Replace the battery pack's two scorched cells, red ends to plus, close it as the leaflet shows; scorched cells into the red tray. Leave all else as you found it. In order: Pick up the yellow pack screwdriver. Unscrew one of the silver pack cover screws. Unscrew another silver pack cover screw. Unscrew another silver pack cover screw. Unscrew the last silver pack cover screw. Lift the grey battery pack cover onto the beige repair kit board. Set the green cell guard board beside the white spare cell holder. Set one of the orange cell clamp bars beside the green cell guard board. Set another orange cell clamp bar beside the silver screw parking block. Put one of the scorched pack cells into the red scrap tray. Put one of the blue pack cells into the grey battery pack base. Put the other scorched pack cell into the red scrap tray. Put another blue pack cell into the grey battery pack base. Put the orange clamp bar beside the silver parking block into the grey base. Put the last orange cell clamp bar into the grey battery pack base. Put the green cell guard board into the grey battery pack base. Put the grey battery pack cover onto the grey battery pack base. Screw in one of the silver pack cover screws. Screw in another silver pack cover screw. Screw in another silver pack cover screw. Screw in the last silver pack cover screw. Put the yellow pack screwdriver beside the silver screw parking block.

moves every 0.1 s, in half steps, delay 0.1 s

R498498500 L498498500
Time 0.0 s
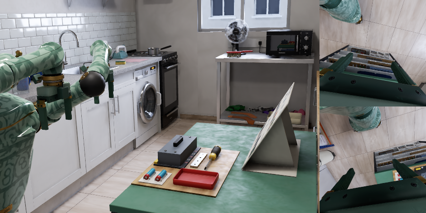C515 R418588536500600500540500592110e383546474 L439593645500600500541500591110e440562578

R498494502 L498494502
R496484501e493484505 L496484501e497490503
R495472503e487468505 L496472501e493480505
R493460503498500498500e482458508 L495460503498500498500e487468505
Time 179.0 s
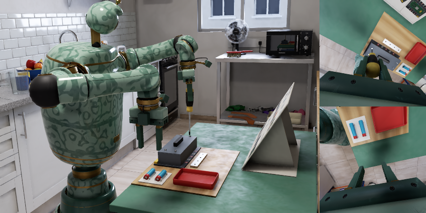C515 R492605519500600500592500461050e426550489 L533591622507600498479500402029e529539696

L497498495498616498500
L497498497498616498500
L496498499498616498500
L496498499500616498500
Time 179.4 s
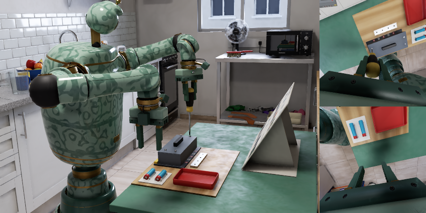C515 R492605519500600500592500461050e426550489 L532591621503600494411500455029e528537697

L494498499500616498500
L494498499498616498500
L495498503498616498500
L495498503500618498500
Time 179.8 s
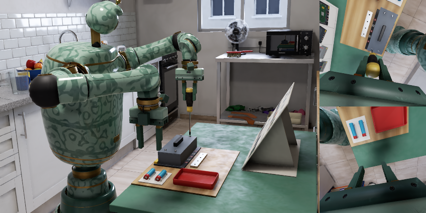C515 R492605519500600500592500461050e426550489 L531591621498600494409500540029e527535697

L495498503500616498500
L495498503500616498500
L497498503498586498500
L500498502500538500500
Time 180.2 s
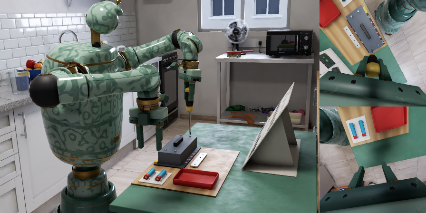C515 R492605519500600500592500461050e426550489 L531591621495600499471499596029e527532695

hold
hold
hold
L498502502
L498506502
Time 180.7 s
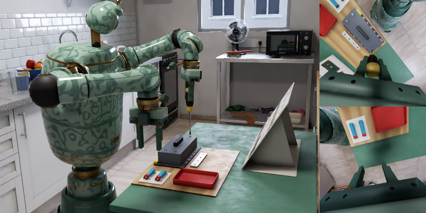C515 R492605519500600500592500461050e426550489 L531591622494600500479499598029e527531694

L498510500500498500500
L500506498500462500500
L500502498500414500500
L502500498500390502500
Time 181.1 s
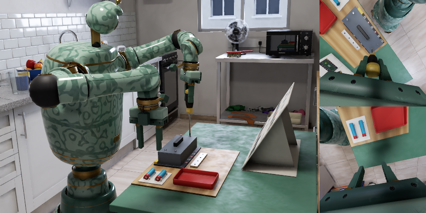C515 R492605519500600500592500461050e426550489 L531593621494600499468499595029e527533695

L504500501500384502500
L504500501502382502500
L504500501502382502500
L502500502503384503500
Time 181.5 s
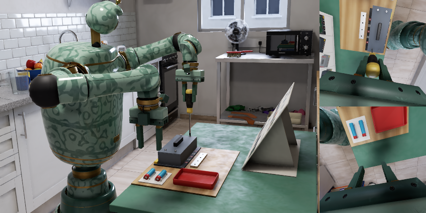C515 R492605519500600500592500461050e426550489 L531593621497600494407500537029e528536697

L502500502503384503500
L501500504503384503500
L499500504502384502500
L499502506501384504500
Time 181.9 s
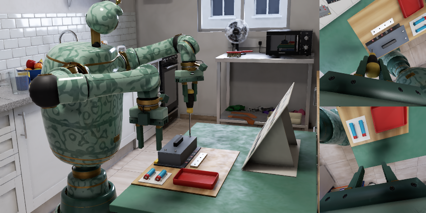C515 R492605519500600500592500461050e426550489 L532593621504600494413500451029e528538698

L499502504501384504500
L499502504501382504500
L497502503501382504500
L497502503501384504500
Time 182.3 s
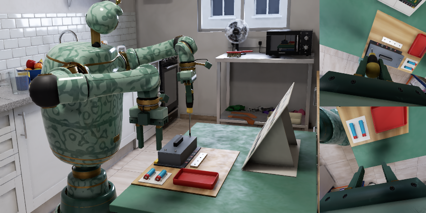C515 R492605519500600500592500461050e426550489 L533593622508600498483499401029e529540696

L497502503499384506500
L497502503499384504500
L496502501499384504500
L496502501499382504500
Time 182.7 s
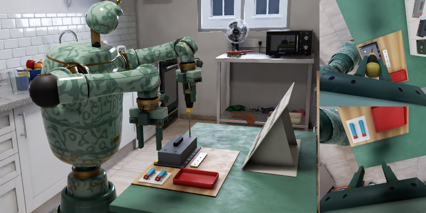C515 R492605519500600500592500461050e426550489 L532592622507600504566498425029e530542693

L498502502500382502500
L498502502500384502500
L498502502498388502500
L498498502498424500500
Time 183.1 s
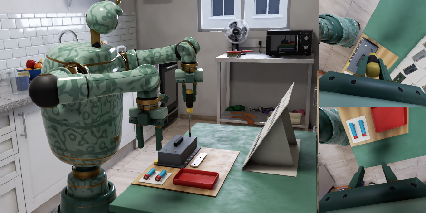C515 R492605519500600500592500461050e426550489 L531592623501600507600499504029e531547691

L500494502500468500500
L502490502500504500500
L502492500500554498500
L502494500500598498500
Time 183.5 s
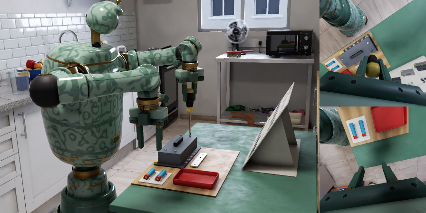C515 R492605519500600500592500461050e426550489 L531592623499600506594499535029e531549692

L502496498498614498500
L502498498498616498500
L502498498498616498500
L502498498500616498500
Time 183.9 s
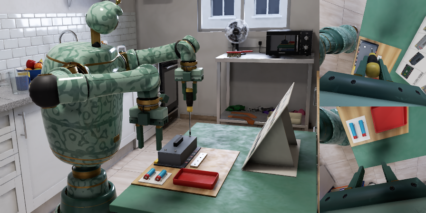C515 R492605519500600500592500461050e426550489 L532591623504600505590499457029e530543693

L502498498500616498500
L501498496498616498500
L499498496498616498500
L499498496498616498500
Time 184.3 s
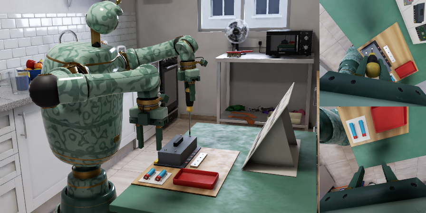C515 R492605519500600500592500461050e426550489 L533591622507600501523499403029e529540695

L499498496500616498500
L499498496500616498500
L497498497498616498500
L495498497498616500500
